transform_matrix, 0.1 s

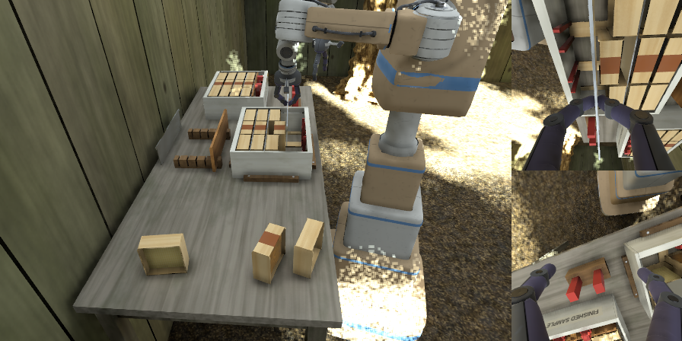R 339 -314 236, 0 0 -100, 16 99 0, 111, tips 0 -64 146, 0 64 146. L 406 -17 220, 7 -32 -95, 97 24 -1, 0, tips 0 7 145, 0 -7 146. Base. Camera 131 1085 728, 29 -76 -58, -95 -32 -4
right matrix: -0.987 0.163 0.001 0.339 0.163 0.987 0.003 -0.314 -0.001 0.003 -1.000 0.236; gripper: 0.111; thumb: 0.000 -0.064 0.146; index: 0.000 0.064 0.146
left matrix: -0.225 0.972 0.070 0.406 0.918 0.236 -0.319 -0.017 -0.327 -0.007 -0.945 0.220; gripper: 0.000; thumb: 0.000 0.007 0.145; index: 0.000 -0.007 0.146
base: 0.000 0.000 0.000

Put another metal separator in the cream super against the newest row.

right thumb: 0.000 -0.064 0.147
left matrix: -0.225 0.972 0.072 0.405 0.916 0.236 -0.325 -0.017 -0.333 -0.008 -0.943 0.188; thumb: 0.000 -0.008 0.138; index: 0.000 0.014 0.134
